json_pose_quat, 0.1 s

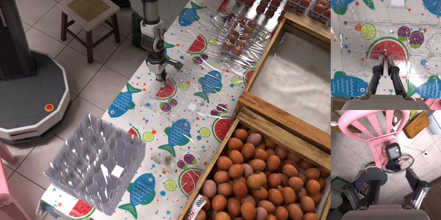R 680 -247 199, 0 0 -100, 0 -100 0, 96. L 485 640 25, 24 24 -94, 70 -71 0, 8. Camera 1225 253 1228, -44 26 -86, 28 95 14
{"right": {"position": [0.680, -0.247, 0.199], "rotation": [0.001, 1.000, 0.000, -0.001], "gripper": 0.096}, "left": {"position": [0.485, 0.640, 0.025], "rotation": [0.065, -0.911, -0.375, -0.160], "gripper": 0.008}}

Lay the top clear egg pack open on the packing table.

{"right": {"rotation": [0.001, 1.000, 0.000, 0.000]}, "left": {"position": [0.485, 0.640, 0.021], "gripper": 0.000}}
